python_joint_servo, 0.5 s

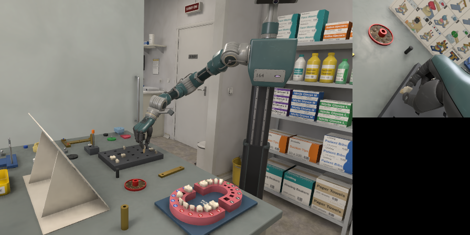R joints -38 50 25 102 44 -42 16, 355 -505 95, 0 -2 -100, 95 -30 1, 2, tips 14 34 124, 17 57 125, 7 44 67, -10 40 59, -21 40 54. Torso joints 905. Base. Camera 1257 -6 459, -92 -34 -21, -36 93 4
arm.servo_j([-0.663, 0.865, 0.431, 1.778, 0.760, -0.738, 0.288])
arm.gripper.move(0.002)
arm.move_thumb(0.014, 0.034, 0.124)
arm.move_index(0.017, 0.057, 0.125)
arm.move_middle(0.007, 0.044, 0.067)
arm.move_ring(-0.010, 0.040, 0.059)
arm.move_little(-0.021, 0.040, 0.054)
torso.move(0.905)
base.move(0.000, 0.000, 0.000)

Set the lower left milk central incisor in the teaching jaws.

arm.servo_j([-0.516, 1.178, 0.006, 1.874, 1.227, -0.552, -0.301])
arm.gripper.move(0.000)
arm.move_thumb(0.016, 0.041, 0.122)
arm.move_index(0.017, 0.050, 0.123)
arm.move_middle(0.007, 0.044, 0.063)
arm.move_ring(-0.010, 0.041, 0.057)
arm.move_little(-0.021, 0.041, 0.052)
